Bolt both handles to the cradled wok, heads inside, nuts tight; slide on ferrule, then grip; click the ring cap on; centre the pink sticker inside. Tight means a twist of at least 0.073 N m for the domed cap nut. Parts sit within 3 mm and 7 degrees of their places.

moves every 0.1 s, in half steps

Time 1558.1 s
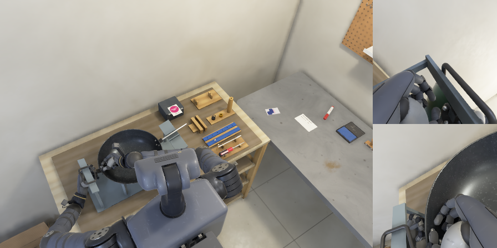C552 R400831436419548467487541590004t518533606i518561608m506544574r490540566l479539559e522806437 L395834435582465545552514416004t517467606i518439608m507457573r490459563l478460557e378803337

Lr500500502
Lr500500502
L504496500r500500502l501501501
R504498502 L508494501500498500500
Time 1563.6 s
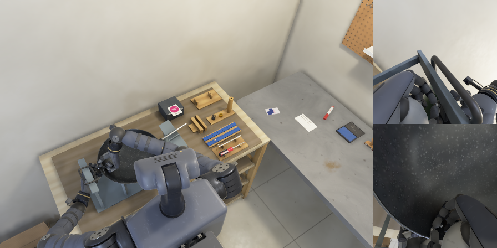C552 R400830434422549462554584497000t517535606i519554608m507545563r490542556l478541551e500800433 L399831436580465548555513418000t517464606i519446608m507457569r490459561l478460555e376803334

R500500500500500500500
hold
hold
hold
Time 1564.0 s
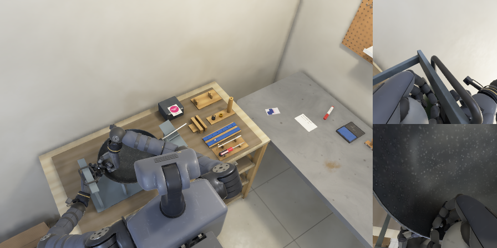C552 R400830434421549462554584497000t517535606i519554608m507545563r490542556l478542551e499800433 L399831436580465548555513418000t517464606i519446608m507457569r490459561l478460555e376803334

R502500501533482515500t501503499i500497499
R503500503567462530500t499500500i500499500
R503500503583450540500t500498500i500502500
R503500503589448542500t500497500i500503500e570514520
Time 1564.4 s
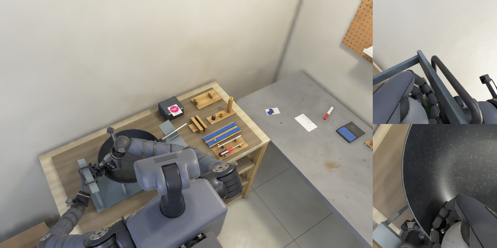C552 R400830435421549463527582551000t517534606i519555608m507545563r490542556l478542551e508803435 L399831436580465548555513418000t517464607i519446608m507457569r490459561l478460555e376803334

R503500503590448543500t500496500i499505500m500500501r500500501
R502500501585450540500t500499500i499505500m500499505r500498503l500499504
R501502498559464529500m500500506r500498506l500499503
R498502499535480516500t501501500m500500506r500499504l501498506
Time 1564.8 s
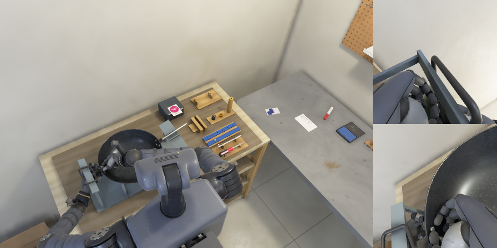C552 R400831435420548464488546588004t517533606i518561608m507544568r490540560l478540554e521806438 L399831436580465548555513418000t516464606i519446608m507457569r490459561l478460555e376803334

R496502500515492507500m500500506l501499504
Rm500500502r500500502l501499504
Rm500500502r500500502l500500502
Rm500500502r500500502
Rt500504501i500497501r500500503l500500501
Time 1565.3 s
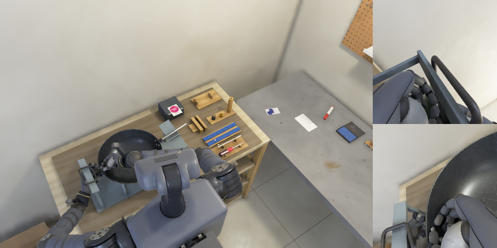C552 R400831435420548464485542590003t518533606i518560607m507544573r490540564l478539559e522806437 L399831436580465548555513418000t516464606i519446608m507457569r490459561l478460555e376803334

Ri501496501
Rt500504500i501496500
Rt500498499i501495500
Ri500495500
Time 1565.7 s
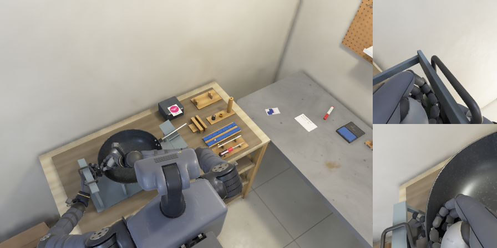C552 R400831435420548464486542590000t518535606i519555608m507544574r490540566l478539560e522806437 L399831436580465548555513418000t516464606i519446608m507457569r490459561l478460555e376803334

Ri500496500
R499498497496504498500t500501499i500500499e497494503
R500498496471518487500t500505498i500498498m500500498r500500498l501500498e478490501
R500498496443532475500t501506498i501497497m500500497r500500497
